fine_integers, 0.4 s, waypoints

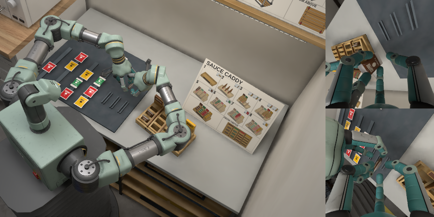R 520 67 188, -4 55 -84, 19 -82 -54, 29, tips 0 -22 147, 19 11 146, -20 11 146. L 512 106 158, 4 -32 -95, -24 92 -31, 37, tips 0 25 146, 24 -13 147, -24 -13 147. Base. Camera -181 -671 1575, 43 34 -84, 71 -70 9
52048,6676,18820,-25480,-2655,-194,2906,0,-2245,14664,1945,1106,14642,-1968,1145,14633,51205,10619,15789,3921,-30736,5047,3701,0,2539,14647,2382,-1253,14667,-2392,-1295,14675,0,0,0

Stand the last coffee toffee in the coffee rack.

51896,7665,17220,-25401,-2658,-162,2943,0,-2253,14663,1962,1170,14621,-1979,1147,14628,51201,10727,15842,3822,-30763,5124,2302,0,2554,14652,-1319,-655,12768,1205,-693,12876,1,0,-2
